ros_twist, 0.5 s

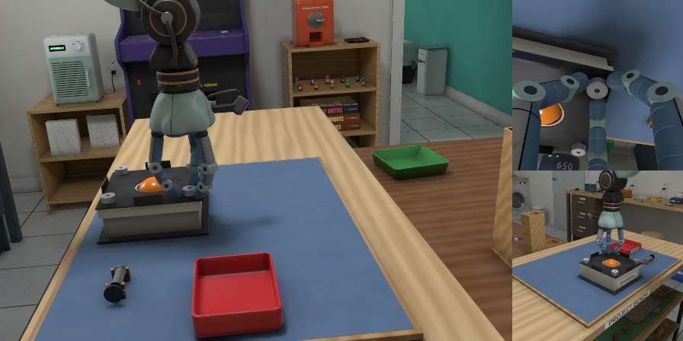R 516 -29 85, -1 0 -100, -27 -96 0, 22, tips 0 -19 146, 17 10 147, -16 9 147. Base. Camera 583 -799 388, 4 94 -35, 100 -7 -6

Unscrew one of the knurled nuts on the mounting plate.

twist: {linear: {x: 0.000, y: 0.000, z: 0.000}, angular: {x: 0.00, y: 0.00, z: 0.22}}
gripper: {position: 0.002}
thumb: {thumb_x: 0.000, thumb_y: 0.012, thumb_z: -0.005}
index: {index_x: -0.013, index_y: -0.009, index_z: -0.007}
middle: {middle_x: 0.013, middle_y: -0.009, middle_z: -0.007}
cmd_vel: {linear: {x: 0.000, y: 0.000}, angular: {z: 0.000}}
